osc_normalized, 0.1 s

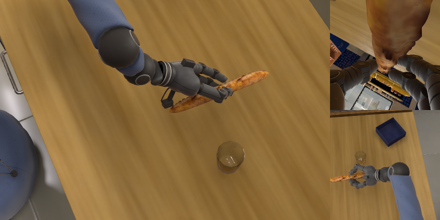R 708 -713 155, 66 -42 -62, 17 89 -43, 21, tips 0 -23 177, 15 24 179, -15 18 177. Camera 224 -1089 1454, 24 30 -92, 76 -65 -2

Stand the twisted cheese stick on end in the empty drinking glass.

[-0.035, -0.039, 0.054, -0.099, 0.076, 0.126, 0.92, 0.000, 0.000, 0.000, 0.000, 0.000, 0.000, 0.000, 0.000, 0.000]
